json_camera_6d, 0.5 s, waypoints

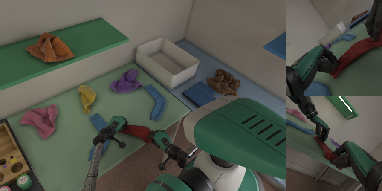R 40 234 1158, -45 12 88, -40 -91 -8, 2, tips 15 37 126, 22 54 127, 4 53 127, -12 47 122, -28 49 109. L -108 172 1201, 16 28 95, -43 88 -19, 0, tips 15 -41 123, 21 -54 125, 4 -53 125, -13 -49 122, -28 -51 109. Base. Camera 1015, 9 -68 -72
{"right": {"position": [0.040, 0.234, 1.158], "rotation": [-0.795, 0.391, -0.463, -0.402, -0.912, -0.081], "gripper": 0.002, "thumb": [0.015, 0.037, 0.126], "index": [0.022, 0.054, 0.127], "middle": [0.004, 0.053, 0.127], "ring": [-0.012, 0.047, 0.122], "little": [-0.028, 0.049, 0.109]}, "left": {"position": [-0.108, 0.172, 1.201], "rotation": [0.886, 0.380, -0.266, -0.435, 0.880, -0.190], "gripper": 0.000, "thumb": [0.015, -0.041, 0.123], "index": [0.021, -0.054, 0.125], "middle": [0.004, -0.053, 0.125], "ring": [-0.013, -0.049, 0.122], "little": [-0.028, -0.051, 0.109]}, "base": [0.000, 0.000, 0.000]}

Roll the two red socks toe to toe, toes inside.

{"right": {"position": [0.033, 0.222, 1.153], "rotation": [-0.736, 0.452, -0.504, -0.600, -0.780, 0.179], "gripper": 0.000, "thumb": [0.017, 0.058, 0.118], "index": [0.021, 0.041, 0.122], "middle": [0.004, 0.047, 0.123], "ring": [-0.012, 0.047, 0.122], "little": [-0.028, 0.049, 0.109]}, "left": {"position": [-0.108, 0.173, 1.202], "rotation": [0.886, 0.380, -0.266, -0.435, 0.880, -0.190], "gripper": 0.000, "thumb": [0.015, -0.038, 0.124], "index": [0.021, -0.054, 0.125], "middle": [0.004, -0.053, 0.125], "ring": [-0.013, -0.048, 0.122], "little": [-0.028, -0.051, 0.109]}, "base": [0.000, 0.000, 0.000]}
